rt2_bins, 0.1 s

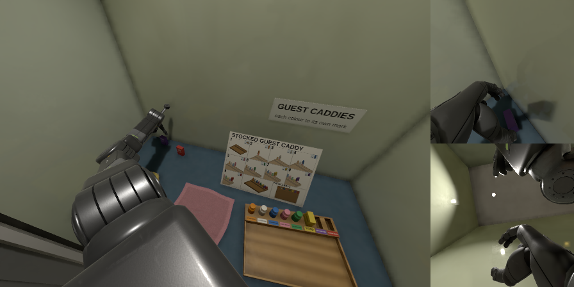R 242 -260 443, 83 -10 55, -52 24 82, 50, tips 15 14 124, 24 79 125, 6 80 125, -10 40 66, -22 39 59. L 277 851 113, 31 10 -95, 31 -95 0, 74, tips 15 -3 125, 23 -91 126, 6 -91 126, -10 -40 66, -21 -39 60. Base. Head 48 43. Camera 44 65 688, 49 54 -68, 74 -67 0

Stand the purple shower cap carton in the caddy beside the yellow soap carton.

0 128 128 128 128 128 128 122 128 128 128 128 128 128 128 128 128 128 128 128 128 128 128 128 128 128 128 128 128 59 128 128 128 128 128 128 128 128 128 128 128 128 128 128 128 128 128 128 128 128
